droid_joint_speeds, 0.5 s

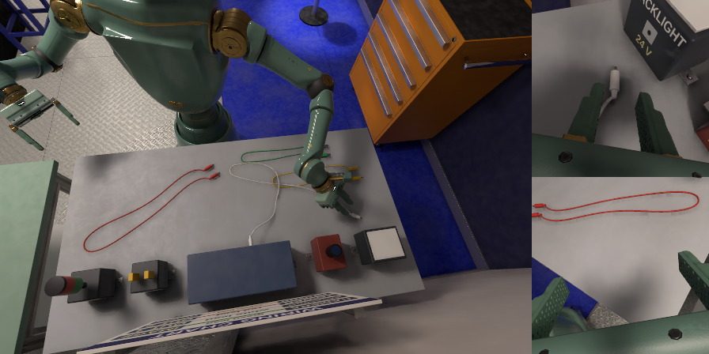R joints 11 49 14 131 -117 91 -54, 429 -245 172, 41 71 -57, 87 -50 0, 110. L joints 9 68 -5 93 39 -90 -67, 453 689 54, 27 77 -58, 95 -32 1, 33. Torso joints 275. Base. Camera 731 427 840, -39 -3 -92, -17 98 4

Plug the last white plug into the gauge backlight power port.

[0.00, 0.00, 0.01, 0.00, 0.00, 0.00, 0.00, 0.00, 0.21, -0.09, -0.20, -0.43, -0.24, 0.45, -0.24, 0.70, 0.000, 0.000, 0.000, 0.000]
